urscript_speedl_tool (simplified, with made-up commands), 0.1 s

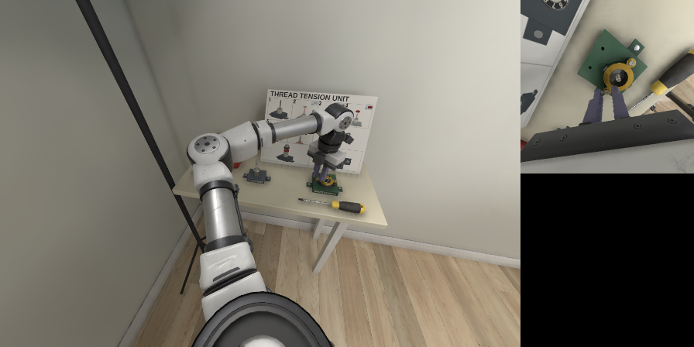R 215 440 473, -1 100 0, 62 1 -78, 18. Base. Head 1 42. Camera 495, 0 67 74, 100 0 0

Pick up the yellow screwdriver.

speedl(in_tool([-0.008, 0.041, -0.062, 0.19, -0.16, 0.46]), a=5)
rq_move(203)
set_base([0.000, 0.000, 0.00])
set_head([0.00, 0.00])
